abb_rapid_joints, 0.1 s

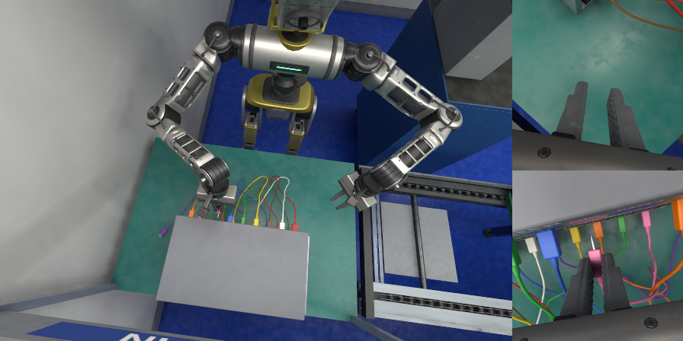R joints 65 33 -59 95 58 -98 50, 521 -156 186, 26 0 -97, 2 -100 1, 11. L joints 69 64 -68 112 86 -76 -10, 445 232 192, 19 -28 -94, -82 -57 0, 22. Torso joints 456. Base. Camera 666 -43 971, -35 -1 -94, -14 99 4
T_ROB_R: MoveAbsJ [64.8,32.7,-59.1,95.5,57.6,-98.5,50.1], vmax, fine, tool0;
T_ROB_R: g_MoveTo 10.8;
T_ROB_L: MoveAbsJ [68.7,64.2,-68.5,111.8,86.0,-75.6,-10.0], vmax, fine, tool0;
T_ROB_L: g_MoveTo 21.8;
Set_torso [455.8];
Set_base [0.0,0.0,0.0];

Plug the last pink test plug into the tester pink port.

T_ROB_R: MoveAbsJ [64.7,32.6,-59.0,95.2,57.4,-98.3,50.0], vmax, fine, tool0;
T_ROB_R: g_MoveTo 0.0;
Set_base [-0.1,0.0,0.0];
